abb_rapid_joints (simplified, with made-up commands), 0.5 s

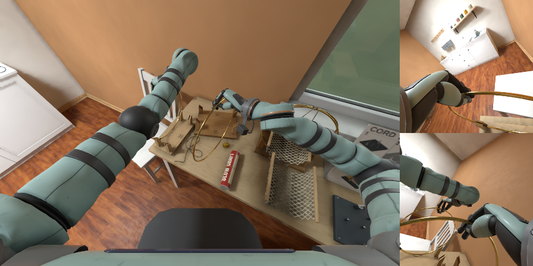R joints 40 51 -38 129 41 -50 72, 461 -52 1126, 34 57 -75, 74 33 58, 0, tips 12 51 98, 18 35 103, 4 32 100. L joints 77 -2 -1 32 23 -146 164, 618 176 1059, 12 17 -98, 11 -98 -16, 0, tips 8 -40 103, 18 -42 105, 3 -48 107. Torso joints 334. Base. Head 0 50. Camera 94 -1 1456, 61 0 -80, 0 -100 0
T_ROB_R: MoveAbsJ [39.9,51.3,-38.3,128.8,40.8,-49.8,71.8], v10, fine, tool0;
T_ROB_R: g_MoveTo 0.0;
T_ROB_R: Set_thumb [11.6,51.3,98.0];
T_ROB_R: Set_index [17.5,35.3,102.6];
T_ROB_R: Set_middle [4.2,31.8,100.5];
T_ROB_L: MoveAbsJ [76.7,-1.8,-0.6,32.1,23.1,-146.1,164.5], v10, fine, tool0;
T_ROB_L: g_MoveTo 0.0;
T_ROB_L: Set_thumb [8.0,-39.8,103.3];
T_ROB_L: Set_index [17.8,-41.6,105.3];
T_ROB_L: Set_middle [2.9,-48.1,107.4];
Set_torso [333.6];
Set_base [0.0,0.0,0.0];
Set_head [0.0,50.0];

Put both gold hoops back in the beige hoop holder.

T_ROB_R: MoveAbsJ [40.0,51.4,-38.3,128.8,41.0,-49.9,71.8], v10, fine, tool0;
T_ROB_R: Set_thumb [15.1,60.4,92.4];
T_ROB_R: Set_index [15.6,26.0,97.5];
T_ROB_R: Set_middle [4.2,31.2,100.2];
T_ROB_L: MoveAbsJ [76.8,-1.8,-0.6,32.0,23.1,-146.1,164.5], v10, fine, tool0;
T_ROB_L: g_MoveTo 43.3;
T_ROB_L: Set_thumb [12.9,-10.3,104.5];
T_ROB_L: Set_index [17.7,-68.1,105.6];
T_ROB_L: Set_middle [3.1,-66.7,105.4];
